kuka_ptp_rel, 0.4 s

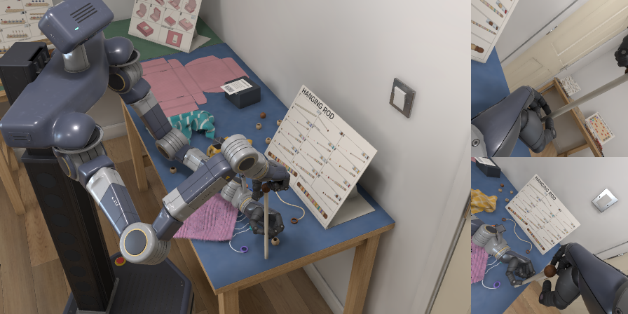R joints 44 77 -52 82 80 -89 -18, 556 -205 1047, 0 0 -100, 67 74 0, 18, tips 17 24 107, 17 70 108, 6 43 74, -10 40 66, -21 39 60. L joints -12 30 -33 55 135 -17 -25, 557 -212 889, -2 -100 5, -100 2 7, 0, tips 16 -35 106, 19 -54 108, 6 -45 63, -10 -43 56, -22 -42 51. Torso joints 542. Base. Camera 560 -1170 1953, -7 77 -63, 100 7 -2

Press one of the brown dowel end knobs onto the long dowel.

R: GRIP(9.2)
R: SET_thumb({thumb_x 1.1, thumb_y 3.3, thumb_z 0.0})
R: SET_index({index_x 1.1, index_y -6.7, index_z 0.1})
